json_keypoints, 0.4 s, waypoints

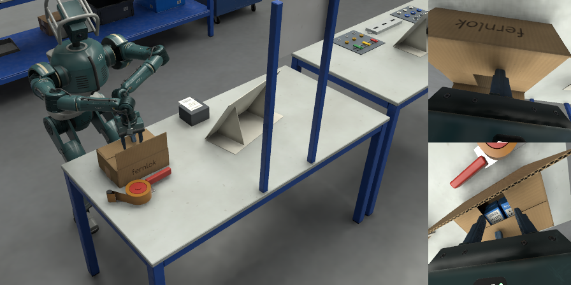R 573 -133 162, -3 3 -100, -42 -91 -2, 63. L 503 -76 123, 45 -12 -88, 27 96 0, 0. Base. Camera 2009 -1138 1468, -55 58 -60, 73 68 -1
{"right": {"points": [576.6, -136.7, 281.9, 590.4, -95.1, 162.7, 555.6, -170.2, 161.2]}, "left": {"points": [449.1, -60.7, 229.4, 505.7, -66.0, 123.2, 500.4, -85.3, 123.2]}, "base": [0.0, 0.0, 0.000]}

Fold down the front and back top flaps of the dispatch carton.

{"right": {"points": [582.1, -153.6, 312.4, 601.7, -114.1, 193.8, 547.8, -173.5, 192.2]}, "left": {"points": [450.5, -60.6, 224.5, 507.0, -66.0, 118.3, 501.6, -85.3, 118.3]}, "base": [0.1, 0.0, 0.000]}
